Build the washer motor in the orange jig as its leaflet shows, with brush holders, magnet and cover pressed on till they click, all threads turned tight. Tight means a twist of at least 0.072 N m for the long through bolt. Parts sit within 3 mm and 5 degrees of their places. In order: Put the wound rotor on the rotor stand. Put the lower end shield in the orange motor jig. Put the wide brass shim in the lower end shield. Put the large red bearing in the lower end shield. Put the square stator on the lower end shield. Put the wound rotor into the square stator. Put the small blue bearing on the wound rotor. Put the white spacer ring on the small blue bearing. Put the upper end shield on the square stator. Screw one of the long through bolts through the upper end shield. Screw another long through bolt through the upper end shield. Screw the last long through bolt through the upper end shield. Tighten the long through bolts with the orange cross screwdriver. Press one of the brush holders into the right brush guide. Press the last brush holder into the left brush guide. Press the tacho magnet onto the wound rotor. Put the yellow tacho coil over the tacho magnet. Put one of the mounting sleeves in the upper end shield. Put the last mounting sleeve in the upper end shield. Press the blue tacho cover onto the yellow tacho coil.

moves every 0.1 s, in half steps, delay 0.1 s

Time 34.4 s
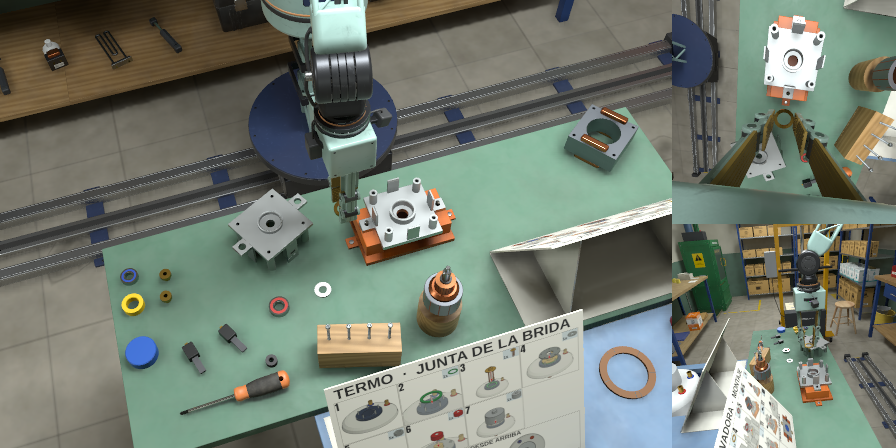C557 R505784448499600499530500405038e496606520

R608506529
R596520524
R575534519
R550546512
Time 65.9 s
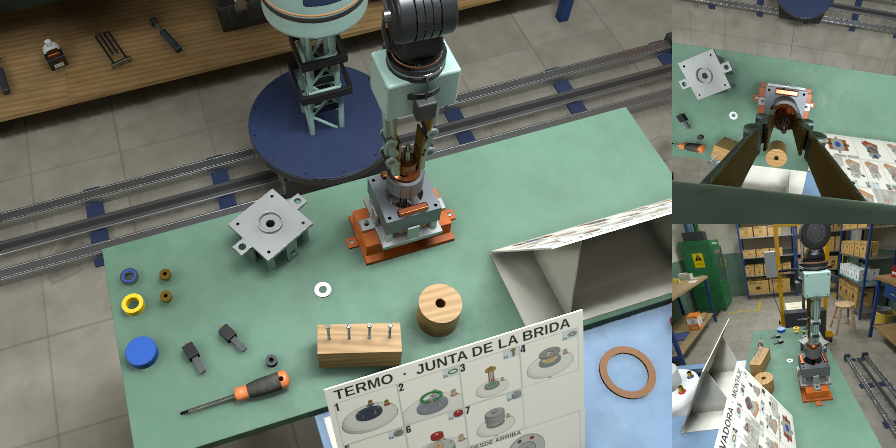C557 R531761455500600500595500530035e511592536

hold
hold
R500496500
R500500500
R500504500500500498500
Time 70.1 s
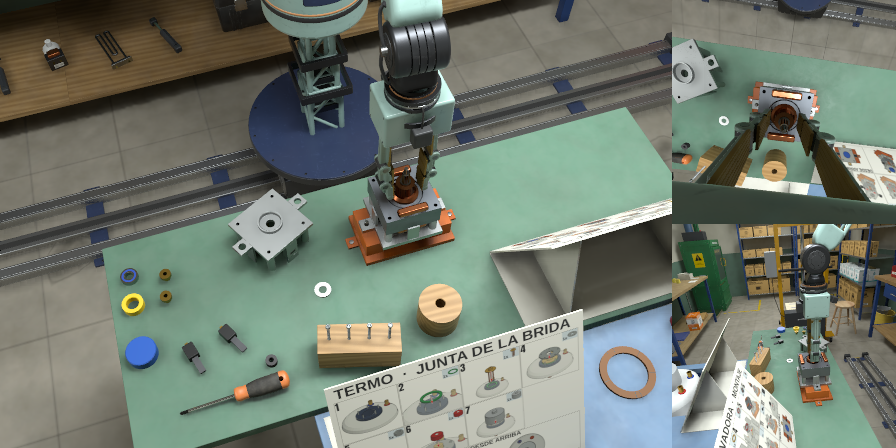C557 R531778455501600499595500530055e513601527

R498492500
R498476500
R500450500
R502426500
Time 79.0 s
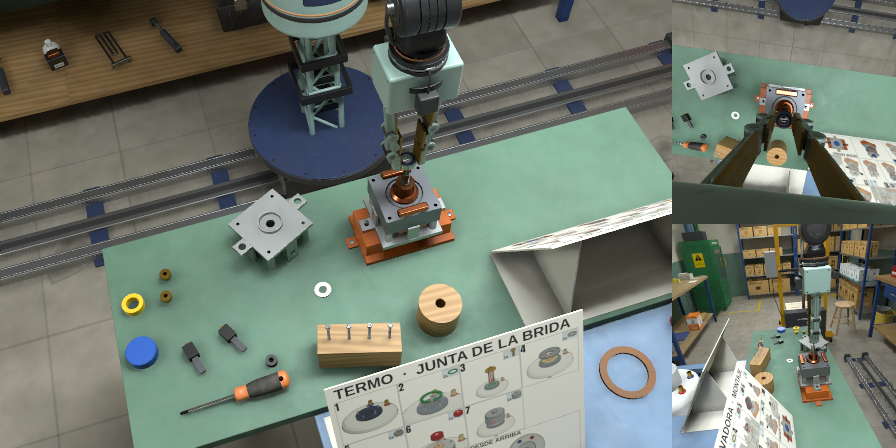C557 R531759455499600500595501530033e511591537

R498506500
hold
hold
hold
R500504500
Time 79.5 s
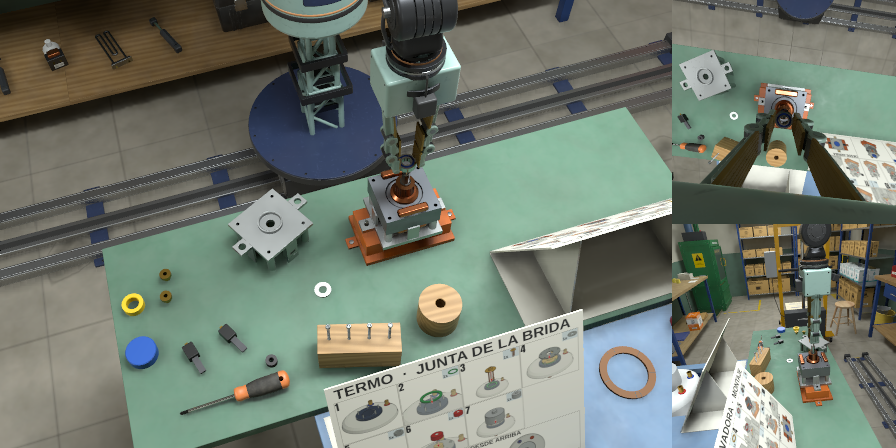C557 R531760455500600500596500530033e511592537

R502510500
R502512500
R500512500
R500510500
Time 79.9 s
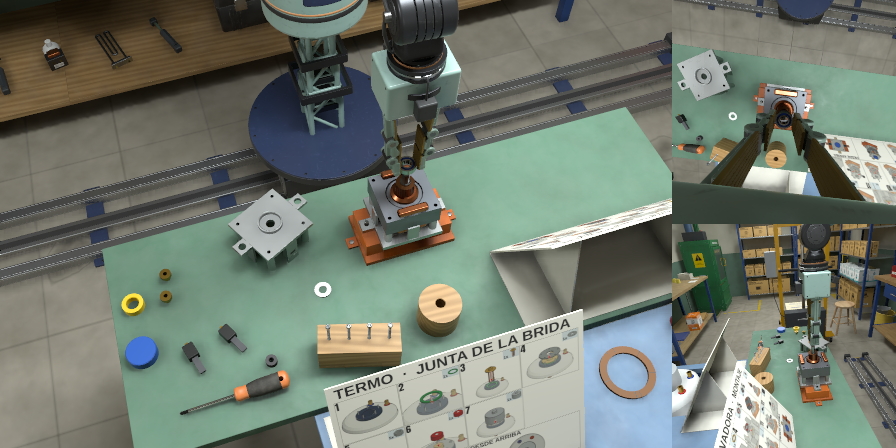C557 R531762455500600500596500530033e511593536

R500512498
R500512498
R500512500
R500512500
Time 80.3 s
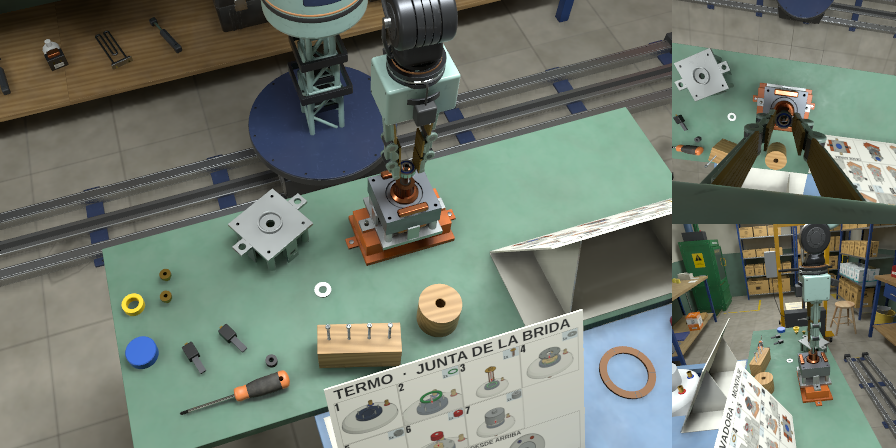C557 R531764455500600500596500530033e511594534

R500512500
R500512500
R500512500
R500512500
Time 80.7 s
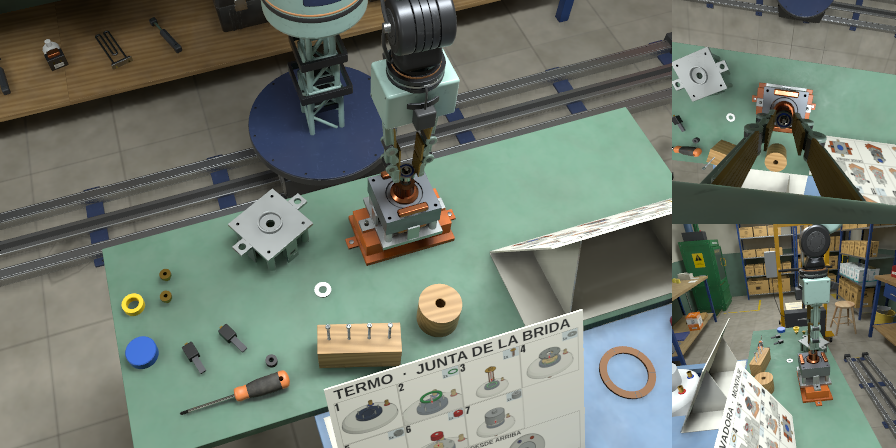C557 R531767455500600500596500530033e512595533

R500512500
R500512500
R500510500
R500510500
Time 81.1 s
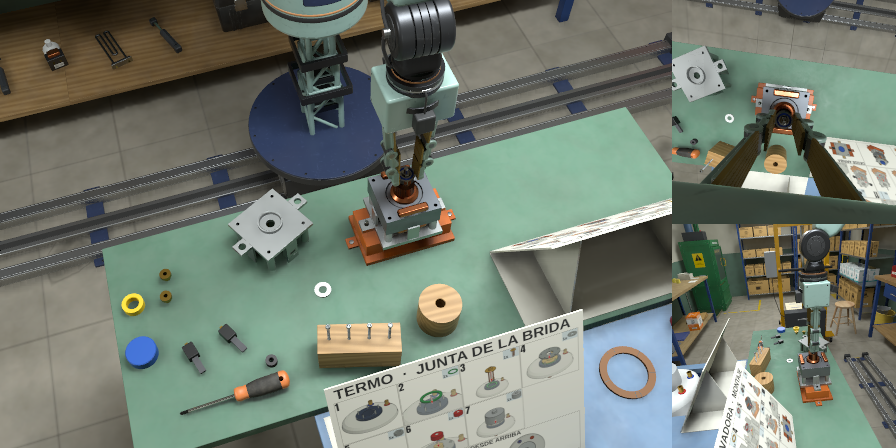C557 R531769455500600500596500530033e512597532

R500510502
R500512502
R500510500
R500506500
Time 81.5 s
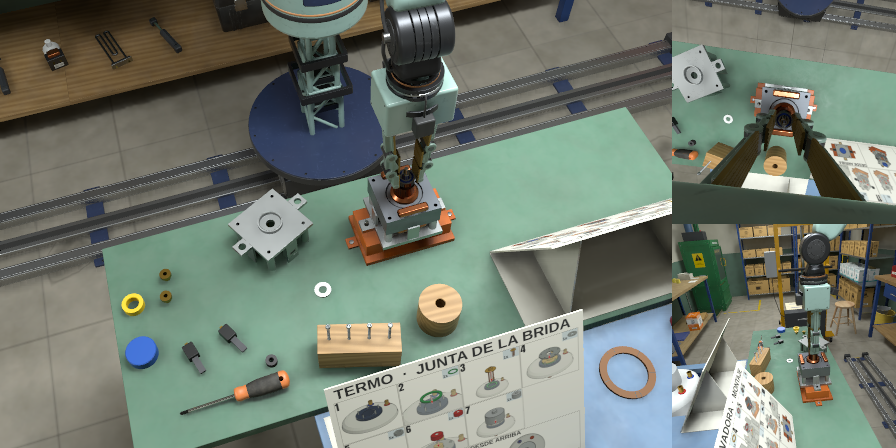C557 R531772455500600500596500530033e512598531

hold
hold
R500502500500500500517
hold
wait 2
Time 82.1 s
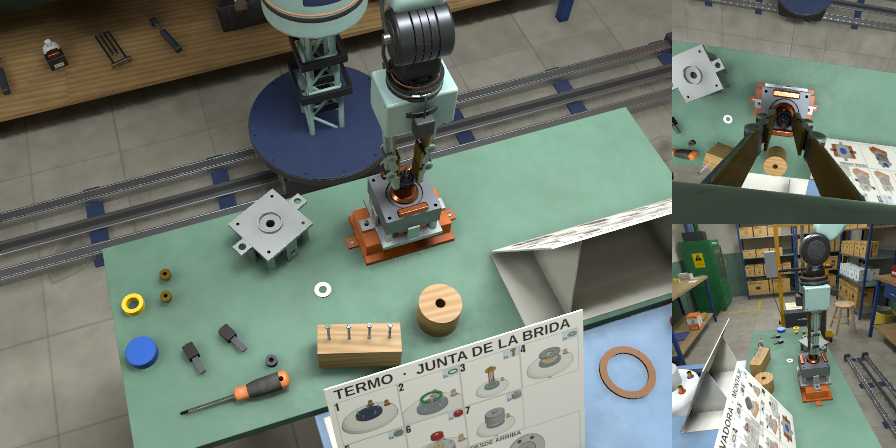C557 R531772455500600500596500530034e512598530

hold
hold
R500492500
R500476500
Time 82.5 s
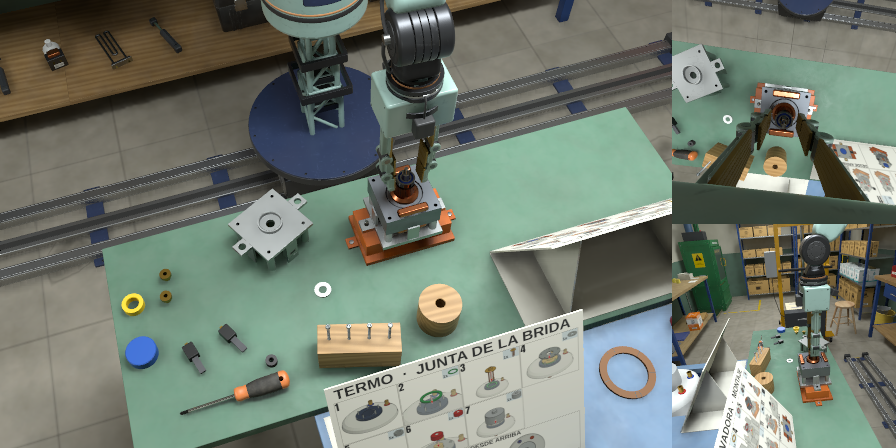C557 R531772455500600500596500530051e512598530

R500452500
R500430500
R496418497
R491420493
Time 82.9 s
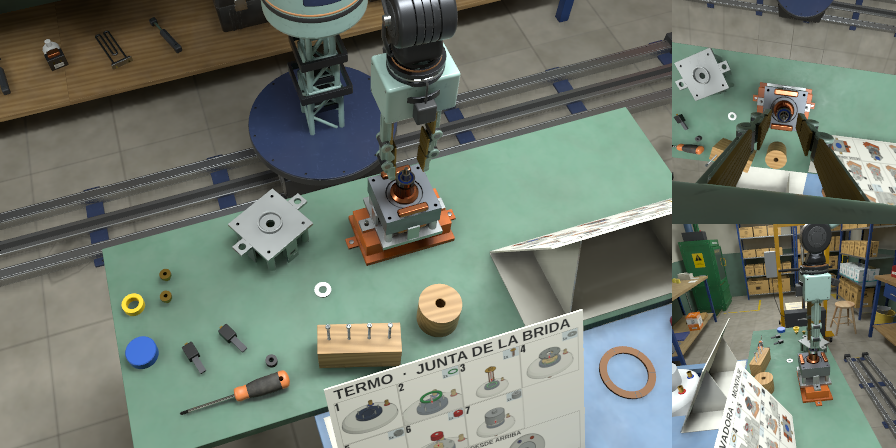C557 R531761455500600499596500530051e511593535

R484440486
R475466479
R464500470
R455532461
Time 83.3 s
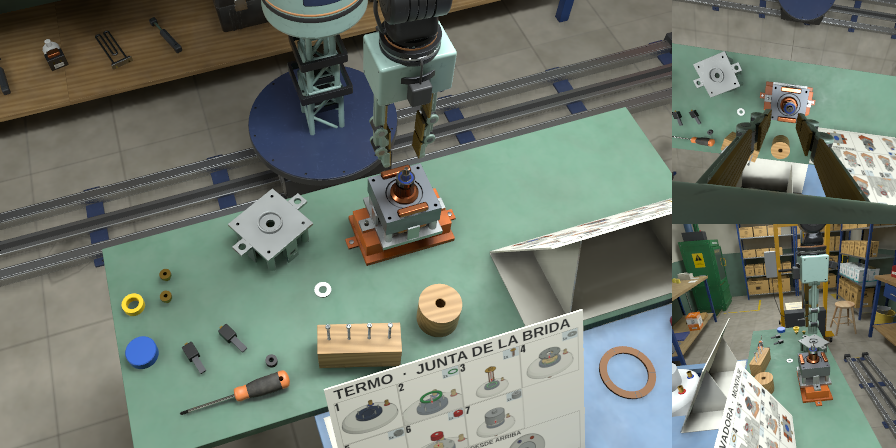C557 R527750452500600499595500530051e508588540

R448560456
R446578452
R444586455
R446588454
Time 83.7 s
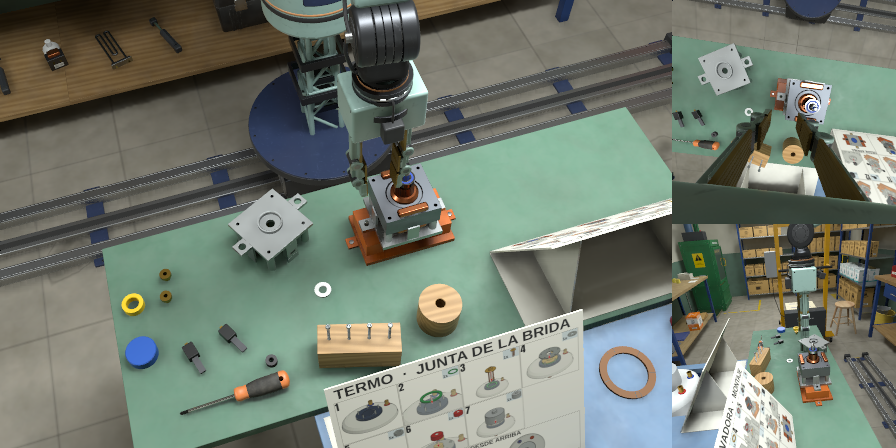C557 R517763443500600501595499530051e503597530

R446588454
R446588452
R444588455
R444588455
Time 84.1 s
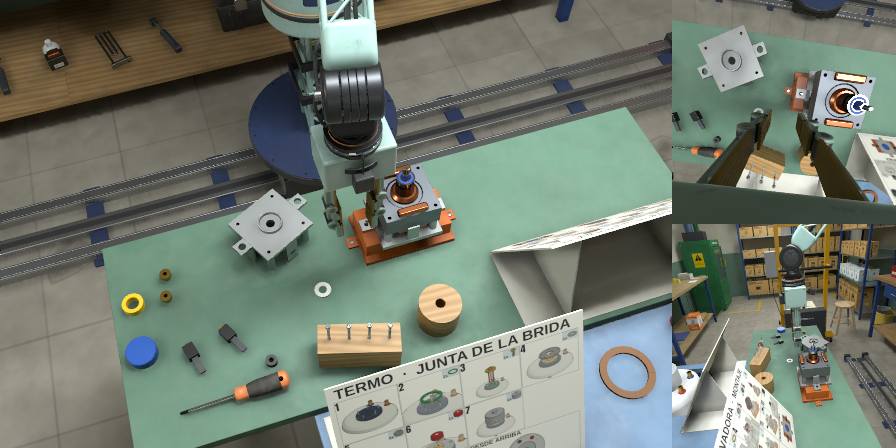C557 R506781433500600502595499530051e498611516

R446588454
R450586456
R457576463
R466566472
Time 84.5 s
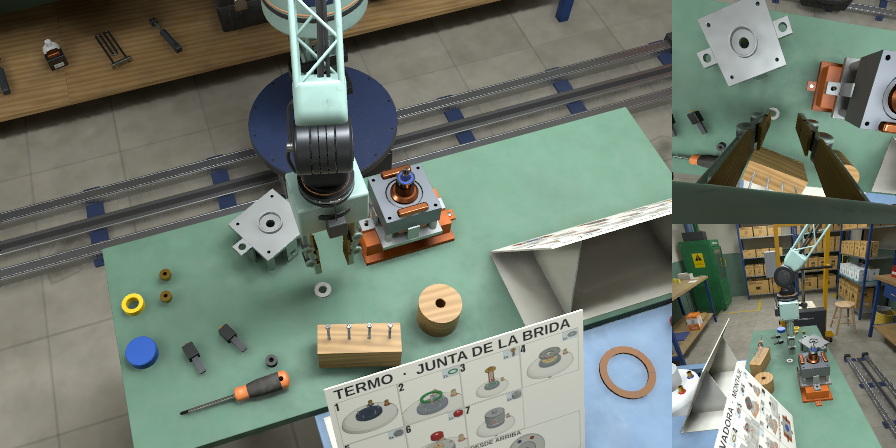C557 R494800423500600502595499530051e490630503

R477550481
R486536488
R493520495
hold
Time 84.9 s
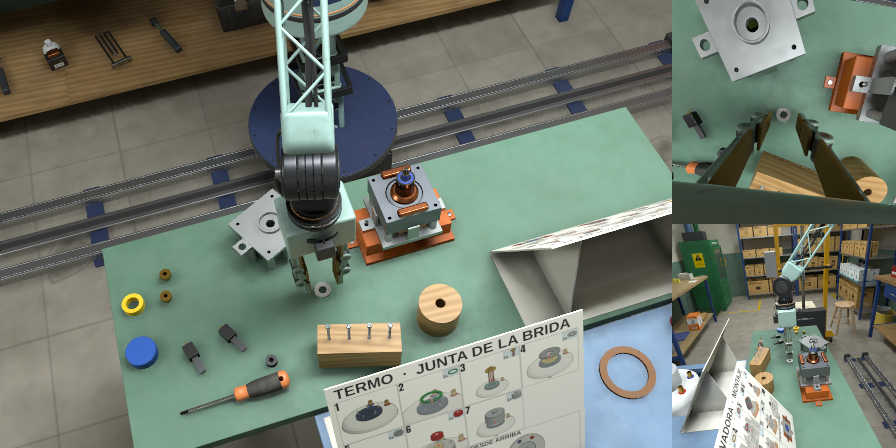C557 R491808421500600501596500530051e488636499

hold
hold
hold
R500510500
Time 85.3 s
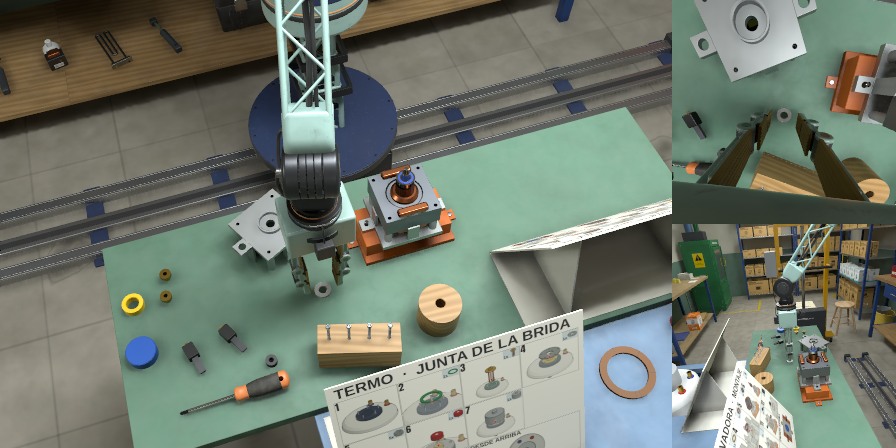C557 R491808421500600500596500530051e488636499

R500522500
R502534498
R502534498
R500526500
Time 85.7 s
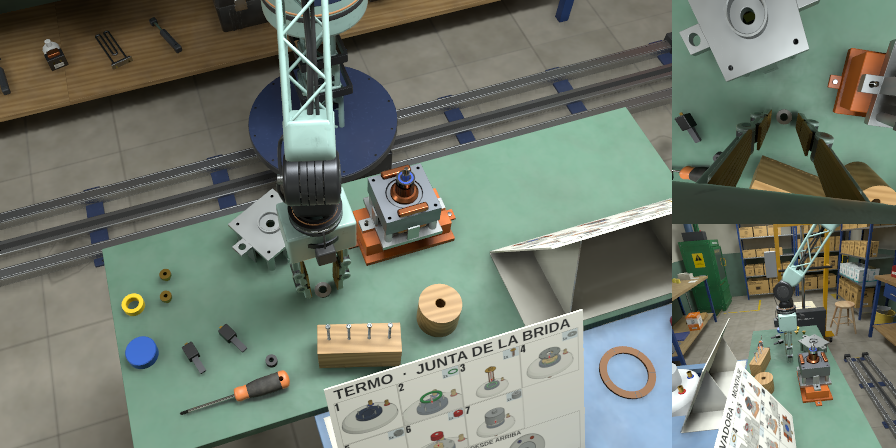C557 R491814420500600500596500530051e489640497

R500518500
R500510500
R500504500
hold
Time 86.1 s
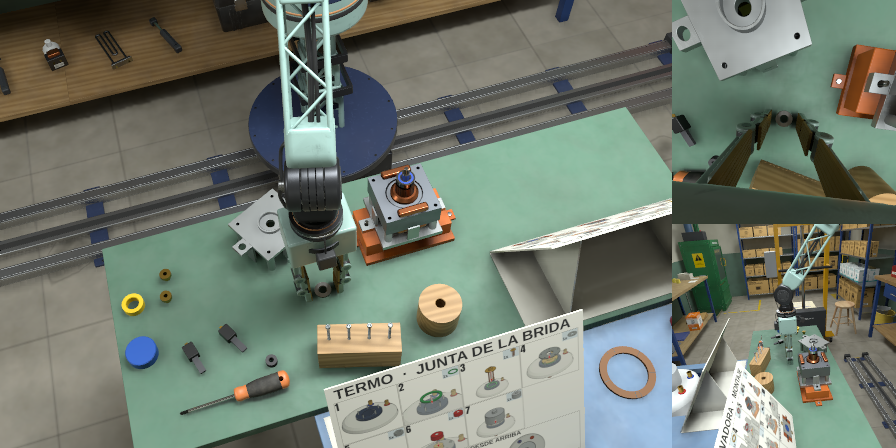C557 R491816420500600500596500530051e489641497

hold
R500502500500500500490
R500502500500500500490
R500502500500500500490
R500502502500500500486
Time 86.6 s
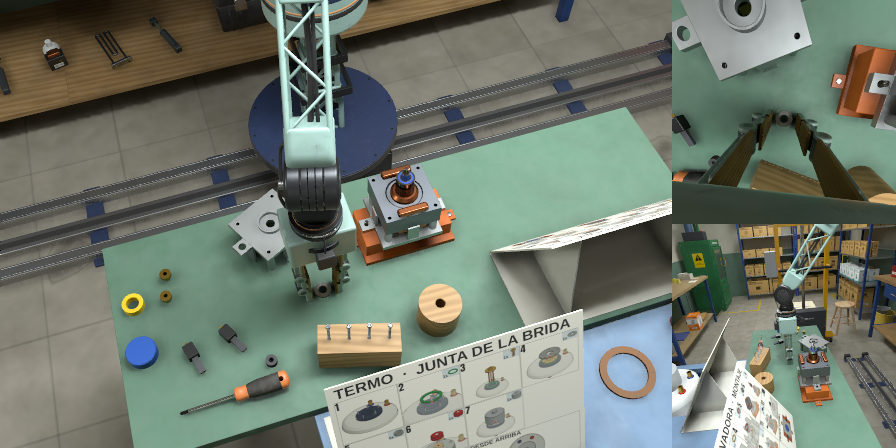C557 R491816420500600500596500530041e489641497

hold
R500502500
hold
hold
R500492500
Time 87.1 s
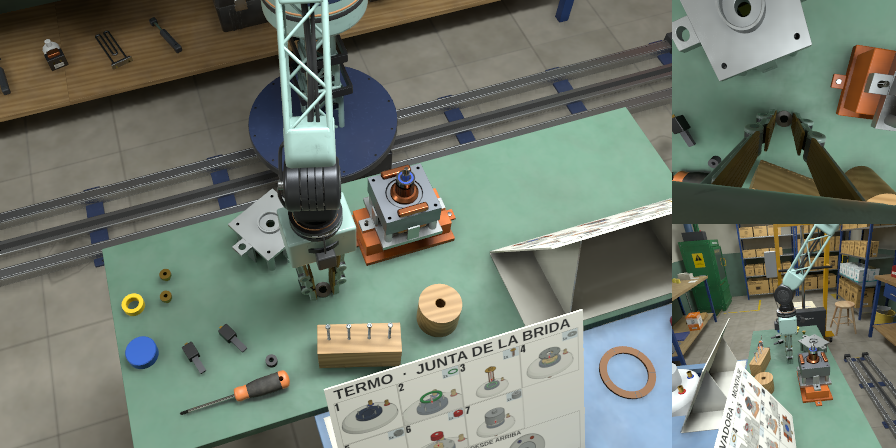C557 R491816421500600500596500530032e489641497

R500476500
R505452505
R513428510
R527410519
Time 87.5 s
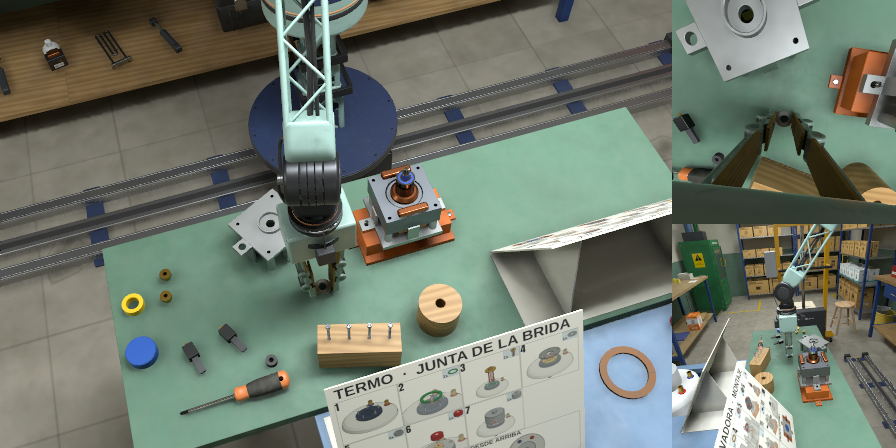C557 R491812421500600499596500530032e489638498

R538402532
R547404541
R554408546
R556412547
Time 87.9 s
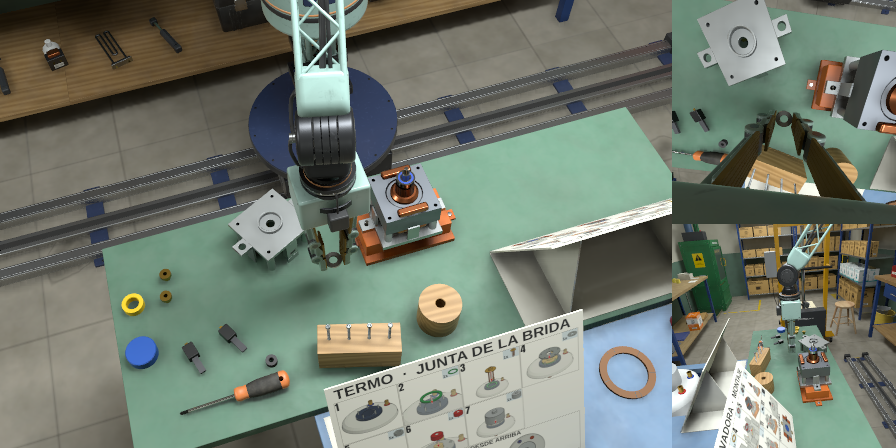C557 R498793427500600498596501530032e493621508

R560412549
R561412551
R561414551
R558414549
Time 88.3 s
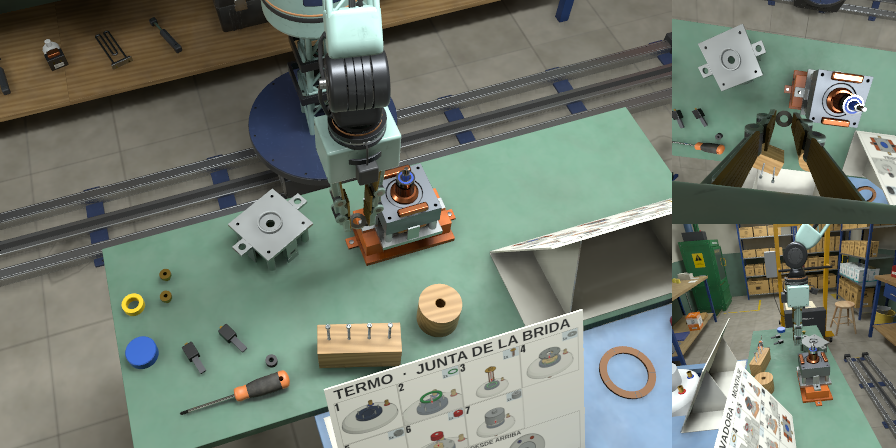C557 R510775437500600498596501530032e500606521

R560414549
R558422549
R556436545
R547458539
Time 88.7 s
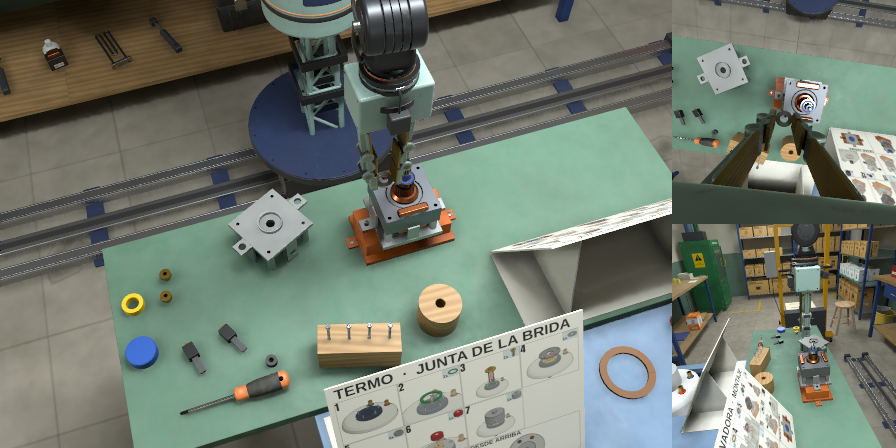C557 R522757447500600498596501530032e505593534

R540484533
R529512523
R518538514
R509548507
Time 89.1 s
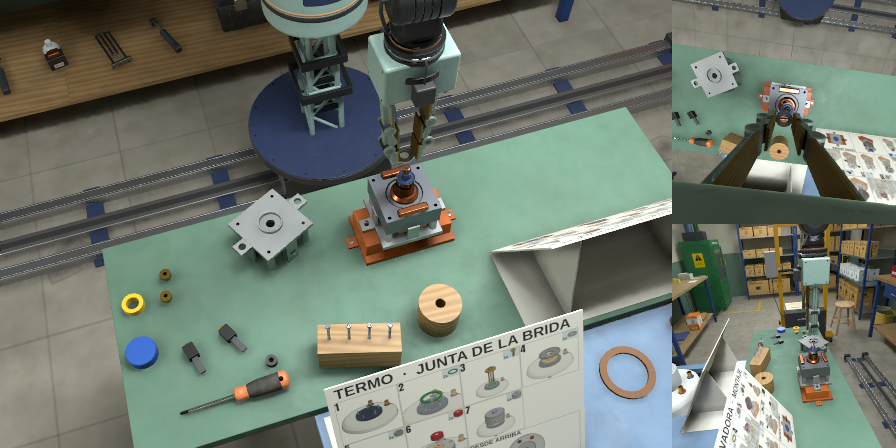C557 R530753454499600499596501530032e510589540

R502540502
R500522500
hold
hold
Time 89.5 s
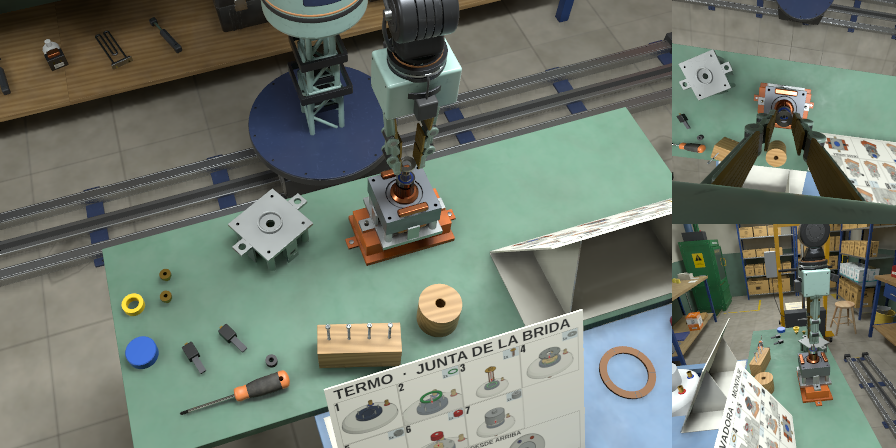C557 R531761455500600500596500530032e511593536

R500498502
hold
R500502500
R500506500
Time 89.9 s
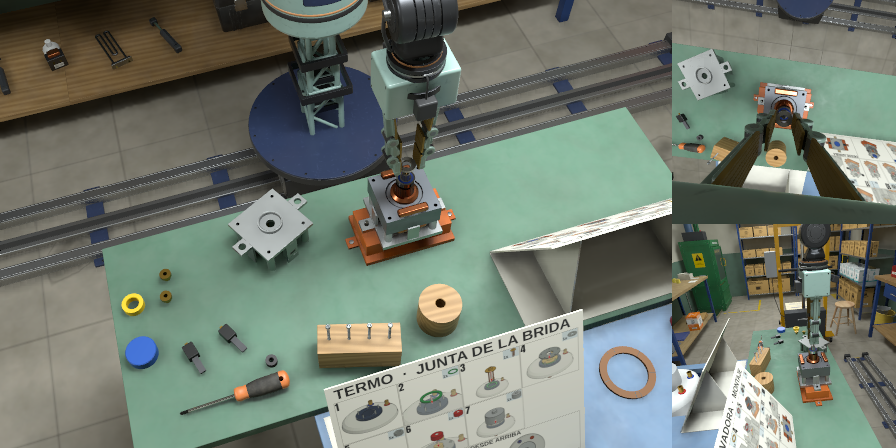C557 R531761455500600500596500530032e511592536

R500510500
R500512500
R500512500
R500512500
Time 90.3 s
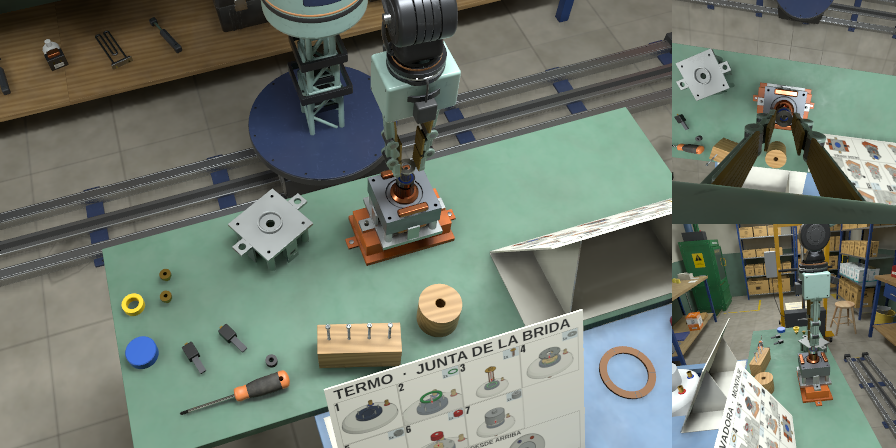C557 R531763455500600500596500530032e511593535

R500510500
R500510500
R500512500
R500512500
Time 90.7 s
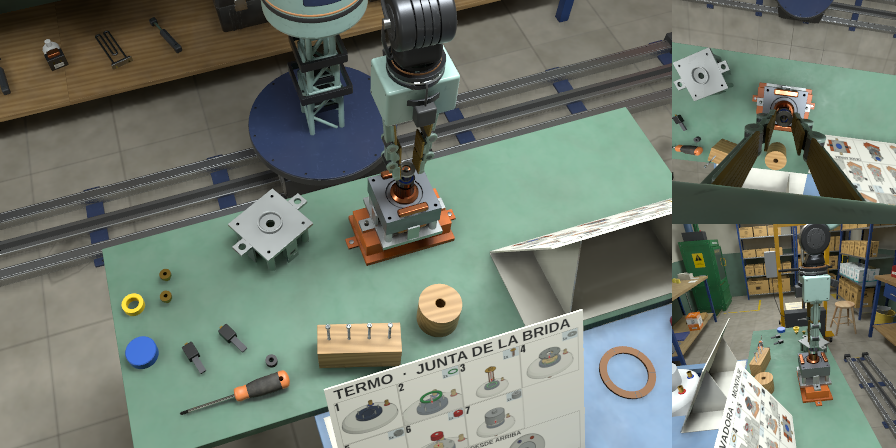C557 R531765455500600500596500530032e511594534

R500512500
R500510500
R500512500
R500512500
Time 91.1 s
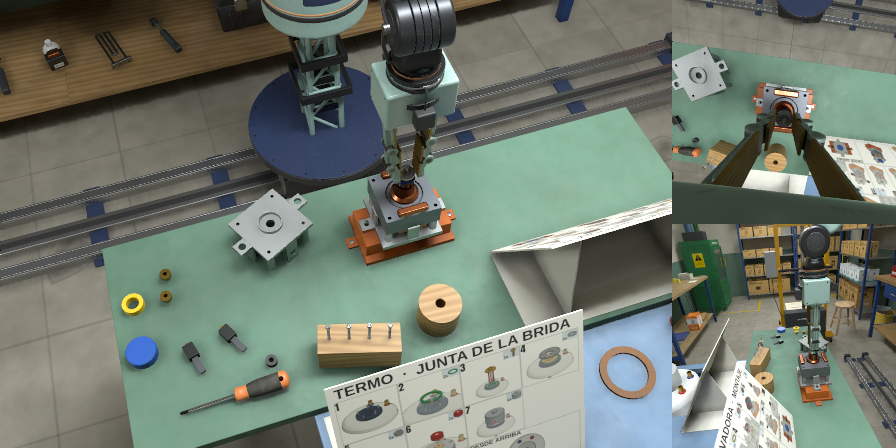C557 R531767455500600500596500530032e512596533

R500512500
R500510500
R500506500
hold
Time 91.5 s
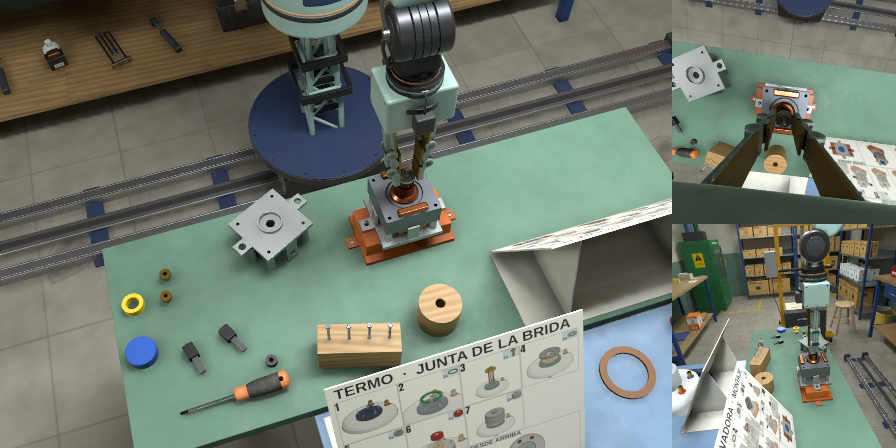C557 R531770455500600500596500530032e512597531

hold
R500500500500500500524
hold
hold
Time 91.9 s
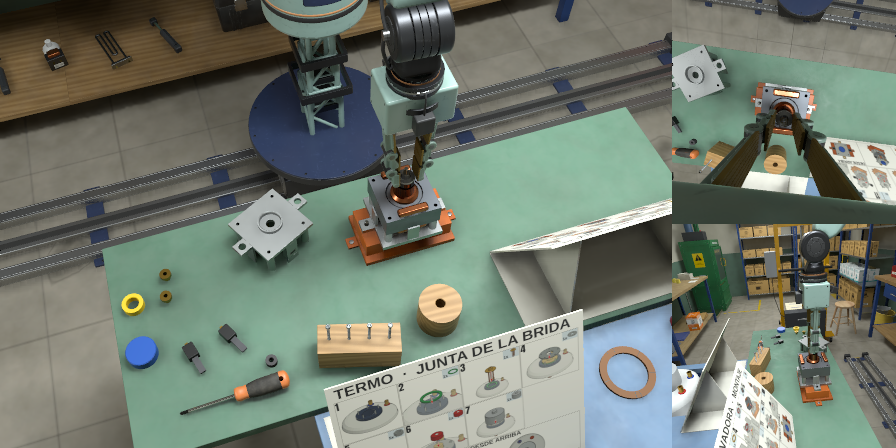C557 R531770455500600500596500530039e512597531

hold
R500498500
R500484500
R500466500
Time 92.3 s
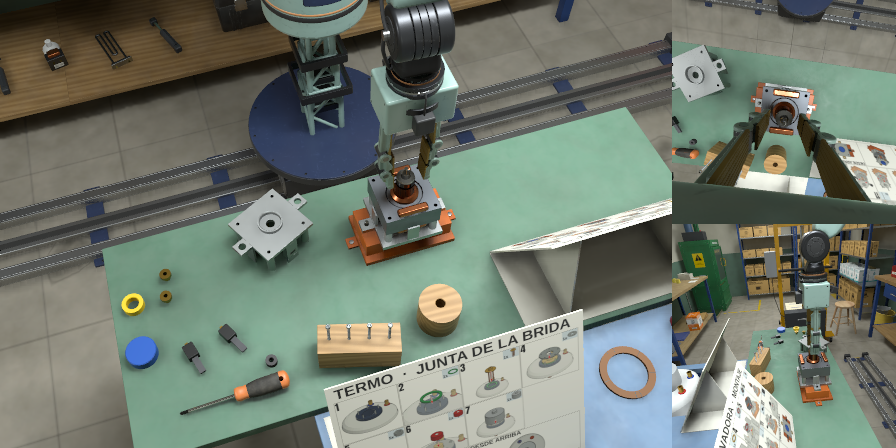C557 R531770455500600500596500530056e512597531

R496444500500502500500
R488438499500506500500
R469450498500514500500
R449472496502524500500
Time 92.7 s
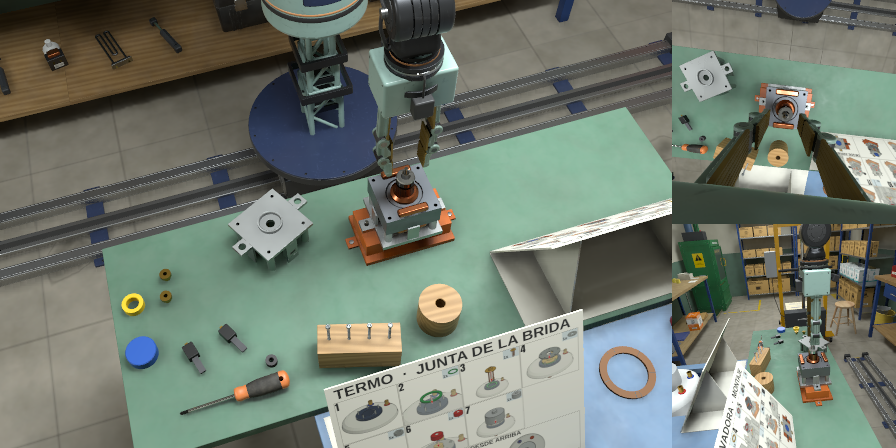C557 R528758455500600499597500525057e509590538

R431500494502532500500
R420514492502538500500
R417526494500540502500
R414532492500540502500
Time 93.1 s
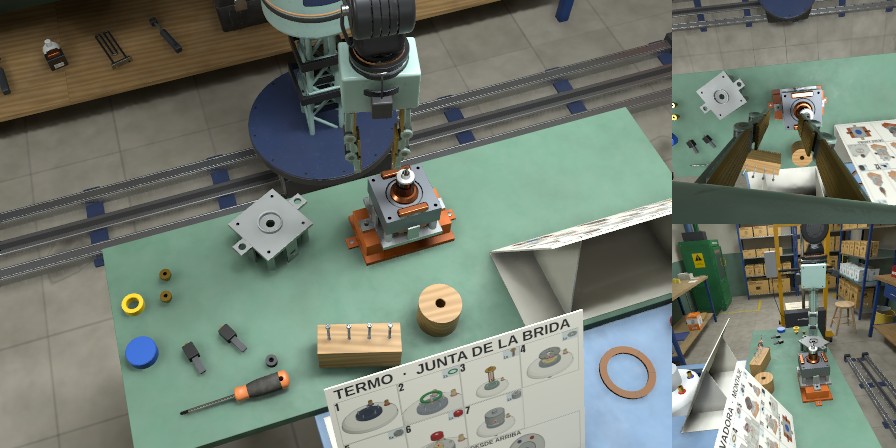C557 R513759453501600500600499500057e500591535

R415536494500540502500
R415538494500540502500
R415540494500538502500
R415538494498538502500
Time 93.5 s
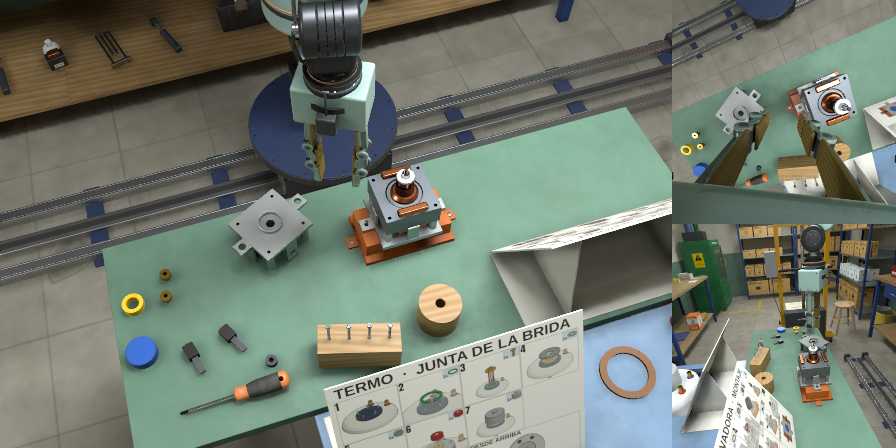C557 R498766452501600501597499475057e493594532

R415538494498540502500
R417538494500540502500
R418538492500538502500
R423534493498536502500
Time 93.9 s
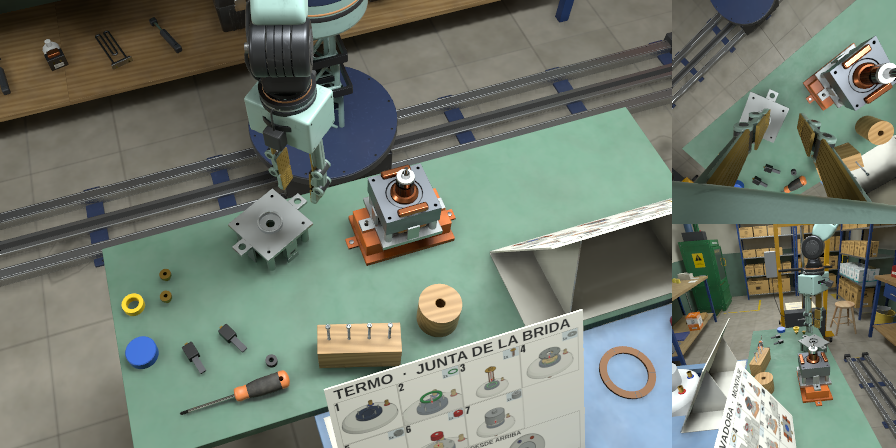C557 R480774451501600501586499449057e483598527

R433530496499532504500
R447524496499526504500
R464516498498516502500
R476512499500510502500
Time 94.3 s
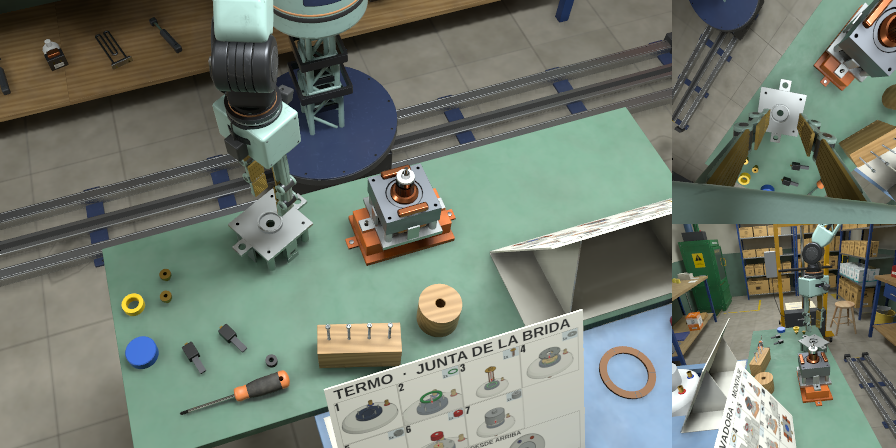C557 R467780449501600500572500431057e473603522

hold
R496502499
R500500500498500502500
hold
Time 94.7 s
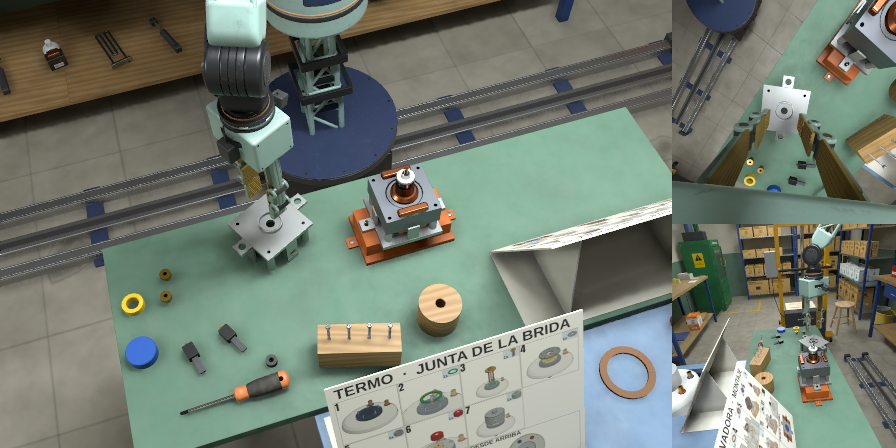C557 R465781449500600501571500429057e472604522

hold
R500508500500500500540
R500518500500500500540
R500526500500500500540
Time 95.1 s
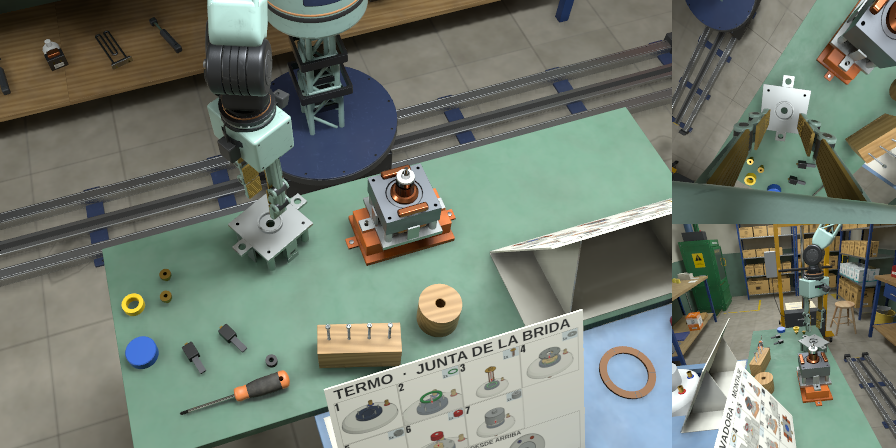C557 R465782449500600500571500429057e472604522

R500526500500500500540
R500524500500500500540
R500524500500500500540
R500524500500500500540
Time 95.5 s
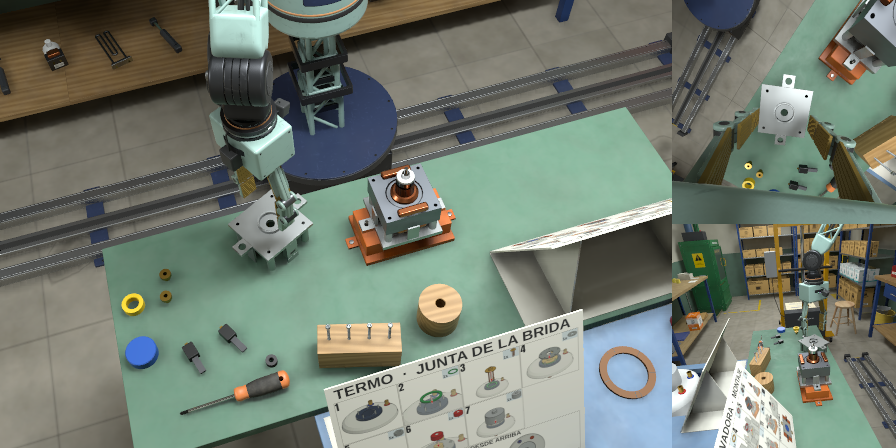C557 R465787449500600500571500429104e472607519

R500524500500500500533
R500524500
R500526500
R500530500
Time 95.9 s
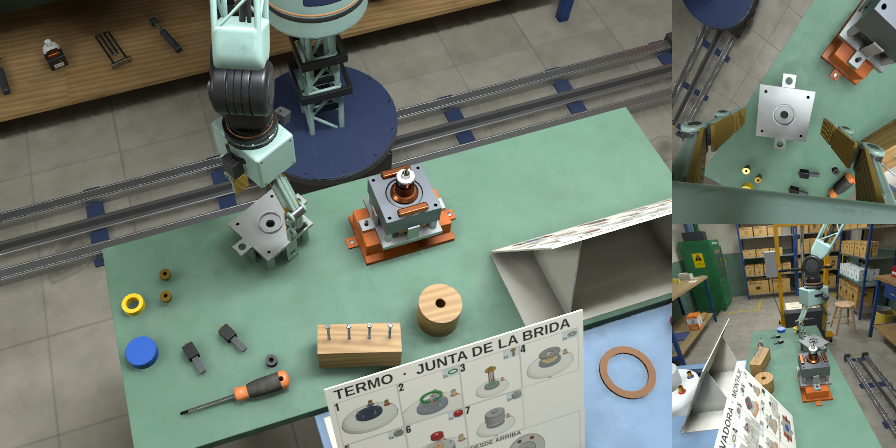C557 R465793449500600501571501429144e472611516

R500538500
R500546500
R500552500
R500546500
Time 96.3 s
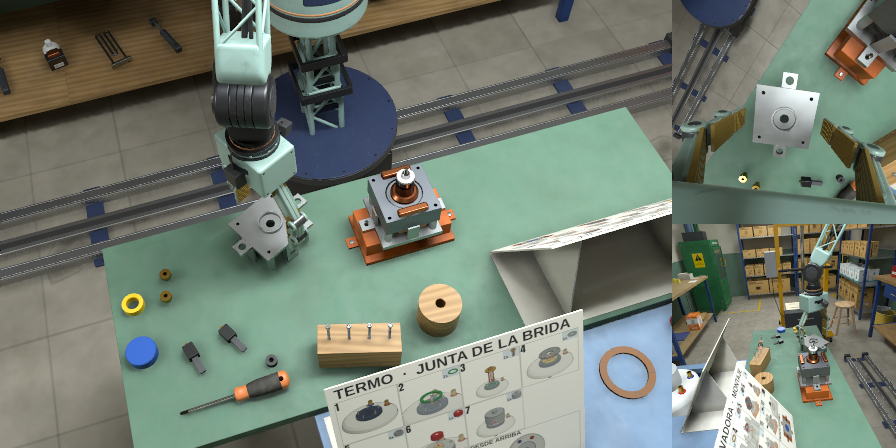C557 R465800449500600501571501429144e471615513

R500530498
R500514500
R500506500498500500500
hold
